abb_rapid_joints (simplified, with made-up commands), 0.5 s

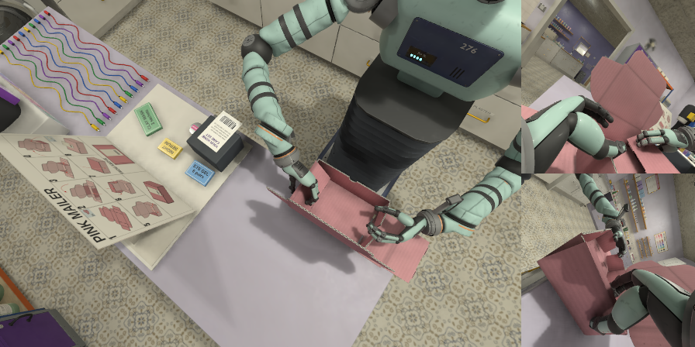R joints 52 51 -40 104 99 -58 -35, 528 -89 897, 40 19 -90, -3 98 19, 38, tips 12 13 105, 18 66 105, 4 63 105. L joints 9 23 -10 116 84 -34 47, 476 93 924, 14 -99 -4, -99 -14 -6, 34, tips 13 -16 105, 17 -63 105, 4 -63 105. Torso joints 211. Base. Camera 698 -23 1591, -21 -26 -94, -61 79 -9
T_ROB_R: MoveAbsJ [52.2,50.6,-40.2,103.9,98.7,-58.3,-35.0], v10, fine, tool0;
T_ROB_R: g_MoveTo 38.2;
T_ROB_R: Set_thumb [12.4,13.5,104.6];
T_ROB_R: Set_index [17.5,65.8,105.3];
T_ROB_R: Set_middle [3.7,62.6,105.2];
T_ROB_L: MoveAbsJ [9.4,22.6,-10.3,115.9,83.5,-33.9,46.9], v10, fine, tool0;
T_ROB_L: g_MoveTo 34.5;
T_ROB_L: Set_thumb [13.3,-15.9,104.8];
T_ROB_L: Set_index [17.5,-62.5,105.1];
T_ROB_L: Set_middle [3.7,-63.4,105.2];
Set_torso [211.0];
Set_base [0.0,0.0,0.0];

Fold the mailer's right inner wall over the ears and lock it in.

T_ROB_R: MoveAbsJ [56.3,50.6,-44.9,104.1,93.5,-63.6,-28.7], v40, fine, tool0;
T_ROB_R: g_MoveTo 13.8;
T_ROB_R: Set_thumb [13.6,22.2,103.1];
T_ROB_R: Set_index [17.4,58.6,104.6];
T_ROB_R: Set_middle [3.7,56.4,104.4];
T_ROB_L: MoveAbsJ [9.4,22.6,-10.7,114.7,86.7,-33.1,43.3], v10, fine, tool0;
T_ROB_L: g_MoveTo 39.2;
T_ROB_L: Set_thumb [-0.1,-12.2,102.8];
T_ROB_L: Set_index [17.5,-62.2,105.6];
T_ROB_L: Set_middle [1.7,-65.4,105.3];
